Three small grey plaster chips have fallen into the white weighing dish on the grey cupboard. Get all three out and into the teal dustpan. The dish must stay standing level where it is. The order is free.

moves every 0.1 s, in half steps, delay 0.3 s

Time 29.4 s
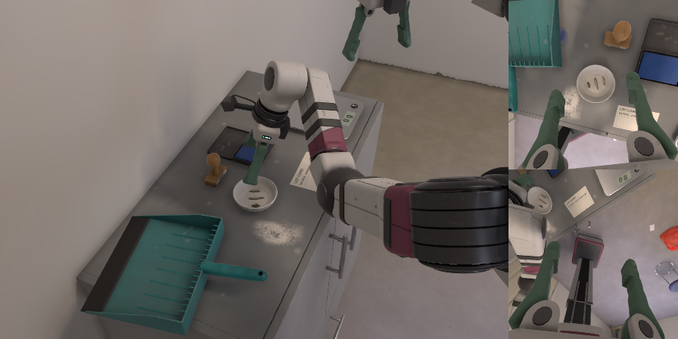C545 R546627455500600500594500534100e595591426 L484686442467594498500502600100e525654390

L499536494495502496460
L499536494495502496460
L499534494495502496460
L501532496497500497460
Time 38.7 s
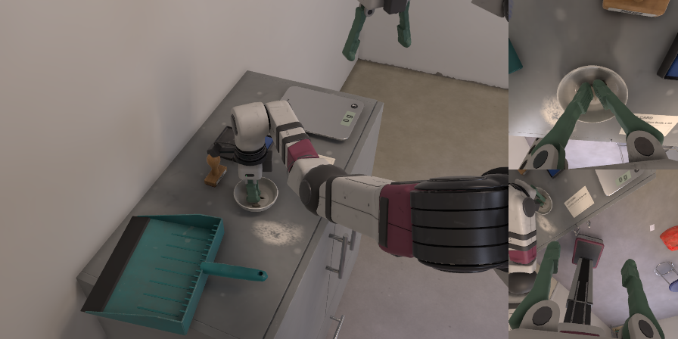C545 R546627455500600500594500533100e595591426 L485711441500600500507500600003e517651389

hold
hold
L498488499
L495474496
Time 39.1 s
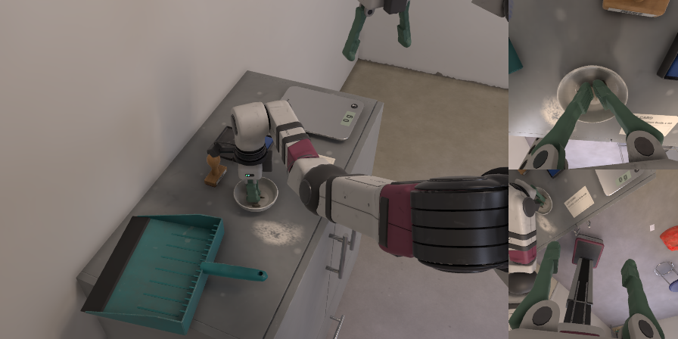C545 R546627455500600500594500534100e595591426 L485711441500600500507500600002e517651389

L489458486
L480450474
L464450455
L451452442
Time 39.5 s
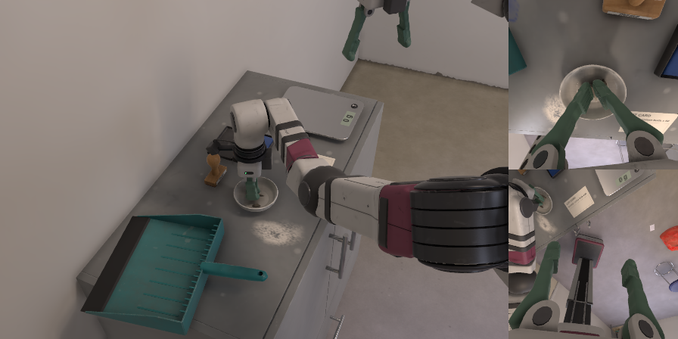C545 R546627455500600500594500534100e595591426 L485708441500600500507500600002e517651389

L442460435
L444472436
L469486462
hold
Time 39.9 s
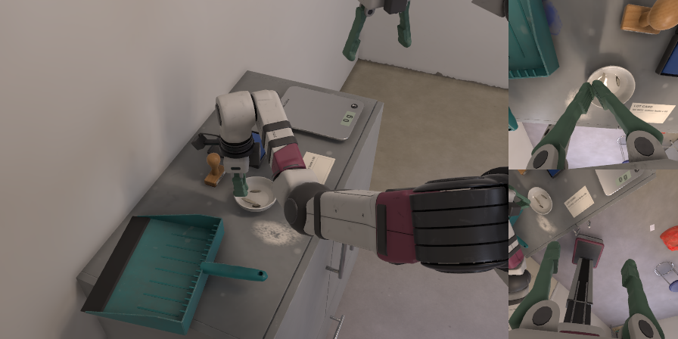C545 R546627455500600500594500534100e595591426 L477698432500600500506500600000e509654381

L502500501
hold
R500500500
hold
